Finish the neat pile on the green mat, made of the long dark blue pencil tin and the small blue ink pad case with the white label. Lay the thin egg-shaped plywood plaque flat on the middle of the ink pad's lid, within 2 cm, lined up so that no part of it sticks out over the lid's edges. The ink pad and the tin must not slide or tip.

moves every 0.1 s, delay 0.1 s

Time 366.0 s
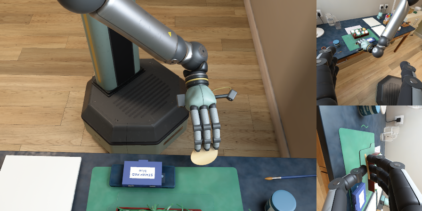C553 R523662347505542409501409458000t500488643i523504645m500505646r477506646e458574378 L565588430447549431419495558126t500576645i523426647m500426647r477426647e591572550

R463500497502516500500
R463502498502516500500
R463503500502516500500
R465504501502514500500
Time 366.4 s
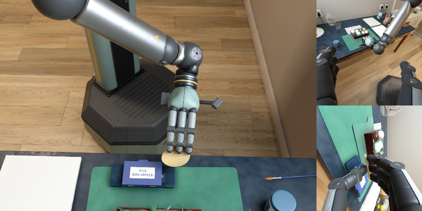C553 R504663346481546413490411456000t500488643i523504645m500505646r477506646e448579380 L565588430447549431419495558126t500576645i523426647m500426647r477426647e591572550

R469504501501511500500
R477503501500507500500
R486502501500503500500
R493500501
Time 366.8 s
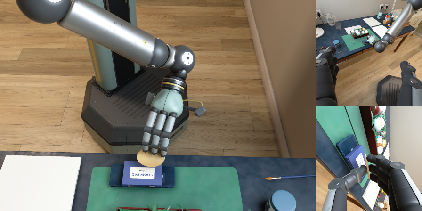C553 R494664346471547416485412456000t500488643i523504645m500505646r477506646e443581381 L565588430447549431419495558126t500576645i523426647m500426647r477426647e591572550

R497499501500501500500
Rt500505498r500496498
R500500500500500500500
hold
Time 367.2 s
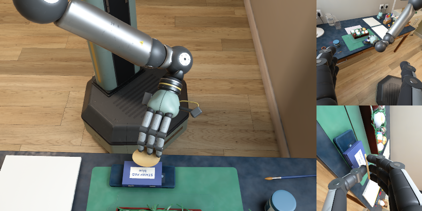C553 R493665346470547417484412456000t500488643i523504645m500504646r477506646e442581381 L565588430447549431419495558126t500576645i523426647m500426647r477426647e591572550

hold
R499502500
R499506500
R498510500500499500500
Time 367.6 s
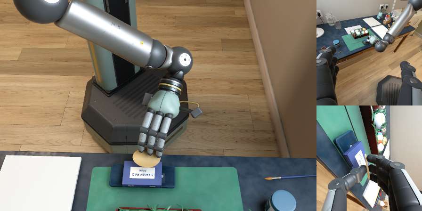C553 R493666346470547417484412456000t500488643i523504645m500504646r477506646e443581381 L565588430447549431419495558126t500576645i523426647m500426647r477426647e591572550

R498511500
R499508500
R499505500
hold
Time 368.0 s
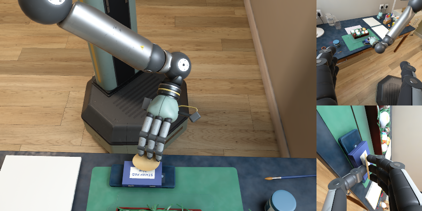C553 R493670346471547416485412456000t500488643i523504645m500504646r477506646e444583383 L565588430447549431419495558126t500576645i523426647m500426647r477426647e591572550

hold
hold
R500500501t500503499i500498499m500497498r500498499
R500501502t500501500i500499500m500499500r500499500
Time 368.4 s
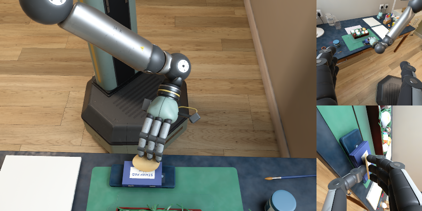C553 R493670345471547416485412456000t500487644i523504645m500504646r477506646e444583383 L565588430447549431419495558126t500576645i523426647m500426647r477426647e591572550

R499502502t500499500i500501500m500501500r500501500
R499503501i500501500
R500505501501500499500t500499500i500502500m500501500r500502500
R500507502502500499500t500499500m500501500
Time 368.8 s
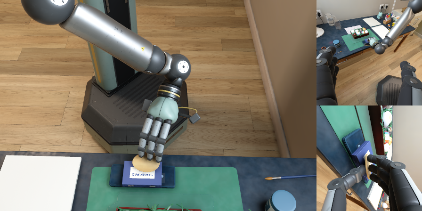C553 R493672346471547417484412455003t500486644i523505646m500506647r477507646e444584384 L565588430447549431419495558126t500576645i523426647m500426647r477426647e591572550

R499507501t500496500i500504500m500505500r500504500
R499508501502500500500t500495500r500504500
R499506501
R499504501501499499500t500498500i500502500
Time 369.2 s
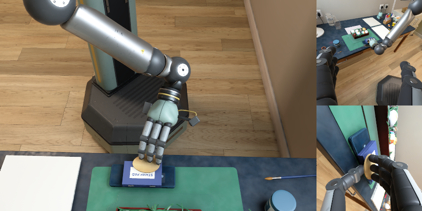C553 R493676346471550418484413453011t500482644i523509646m500510646r477511646e444586386 L565588430447549431419495558126t500576645i523426647m500426647r477426647e591572550

R499501503503498499500i500503500m500502500r500503500
R497499506506496499500i500506500m500505500r500504500
R495498509509494498500t500501500
R493498511511493497500i500504501r500503501
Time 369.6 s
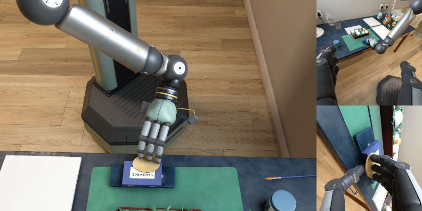C553 R492676349477557421485418445015t500481644i523513646m500514646r477514646e438584384 L565588430447549431419495558126t500576645i523426647m500426647r477426647e591572550

R493498511512492497500t500502501m500502500
R494498511513491497500t500501501
R494499511513491498500i500501500
R494500509512492498500e470498506
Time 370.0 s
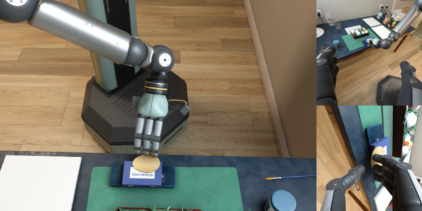C553 R490676354489572432491431429016t500482645i523516647m500516647r477516647e423583385 L565588430447549431419495558126t500576645i523426647m500426647r477426647e591572550

R496501507509494498500
R498501504506496498500
R498500502
R499499501
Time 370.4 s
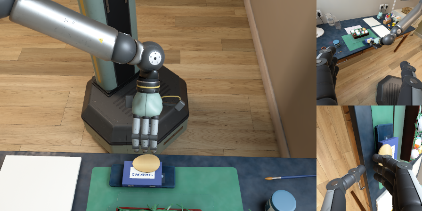C553 R489677356495579439494438422016t500482645i523516646m500516647r477516647e416582387 L565588430447549431419495558126t500576645i523426647m500426647r477426647e591572550

R500500501500500500500
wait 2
R499499501
R499499500
R498499498
R498499495
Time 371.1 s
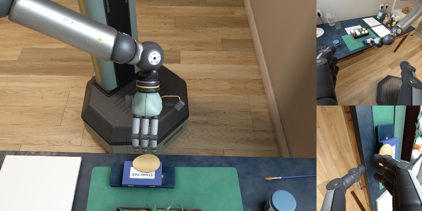C553 R489677356495579439494438421016t500482645i523516646m500516647r477516647e416582387 L565588430447549431419495558126t500576645i523426647m500426647r477426647e591572550

R498499493
R497498492
R497498491
R497498491
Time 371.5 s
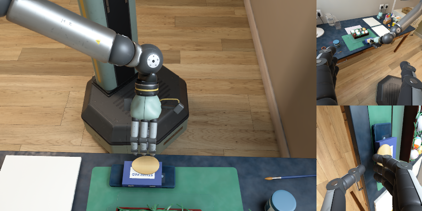C553 R488676352495579439494438421016t500482645i523516646m500516647r477516647e415581387 L565588430447549431419495558126t500576645i523426647m500426647r477426647e591572550

R496499492
R497499493
R498499496
R499499498
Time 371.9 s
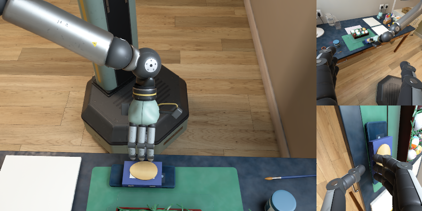C553 R487676349495579439494438421016t500482645i523516646m500516647r477516647e414581387 L565588430447549431419495558126t500576645i523426647m500426647r477426647e591572550

hold
R500498503
R502495509
R502494510
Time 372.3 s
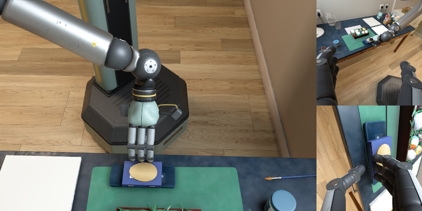C553 R487676349495579439494438421016t500482645i523516646m500516647r477516647e414581387 L565588430447549431419495558126t500576645i523426647m500426647r477426647e591572550

hold
hold
hold
R500493505t500497500i500503500m500504500r500504500
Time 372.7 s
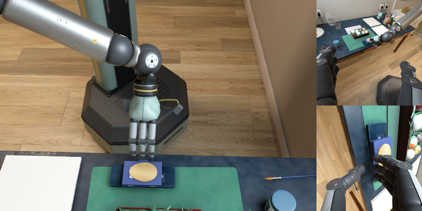C553 R488675351495579439494438422016t500482645i523516646m500516647r477516647e414581387 L565588430447549431419495558126t500576645i523426647m500426647r477426647e591572550

R500484510t500493500i500507500m500507500r500507500
R500473515497500500500t500490500i500510500m500510500r500510500 L499499501
R501464519493500500500t500488500i500511500m500511500r500511500
R501464520492500500500t500488500i500512500m500512500r500512500
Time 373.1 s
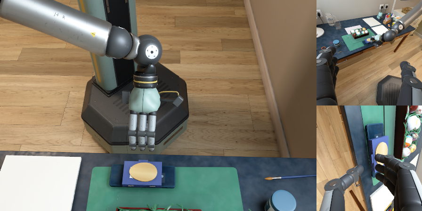C553 R488666356495577436494436423029t500476645i523523646m500523647r477523647e413577383 L565588430447549431419495558126t500576645i523426647m500426647r477426647e591572550

R500470517492500501500t500487500i500512500m500512500r500512500
R499479512494500501500t500487500i500512500m500512500r500512500
R499487506496501501500t500488500i500511500m500511500r500511500
R499493504i500508500m500508500r500508500
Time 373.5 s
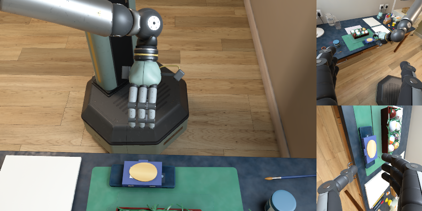C553 R488654362495570429495428430057t500462645i523537647m500537647r477537647e417570376 L565588430447549431419495558126t500576645i523426647m500426647r477426647e591572550

R499497502500500500500
hold
hold
R500500501
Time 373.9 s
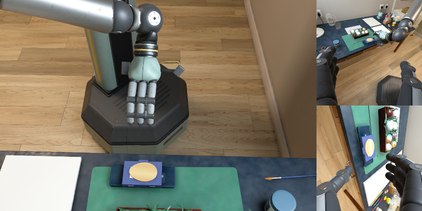C553 R488653363494570428494428431069t500456645i523543647m500543647r477542647e417570376 L565588430447549431419495558126t500576645i523426647m500426647r477426647e591572550

hold
R501500501
R501500502
hold
hold
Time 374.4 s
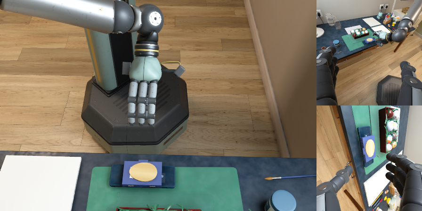C553 R488654363494570428494428431069t500456645i523543647m500543647r477543647e418571376 L565588430447549431419495558126t500576645i523426647m500426647r477426647e591572550

hold
hold
hold
hold
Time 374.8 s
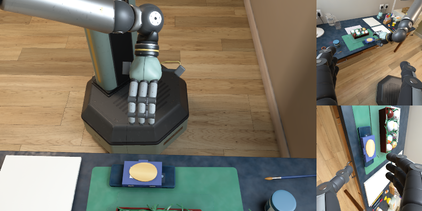C553 R489654363494570428494428431069t500456645i523543647m500543647r477543647e418571376 L565588430447549431419495558126t500576645i523426647m500426647r477426647e591572550

hold
hold
hold
hold
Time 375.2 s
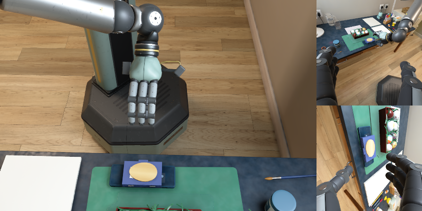C553 R489654363494570428494428431069t500456645i523543647m500543647r477543647e418571376 L565588430447549431419495558126t500576645i523426647m500426647r477426647e591572550

done
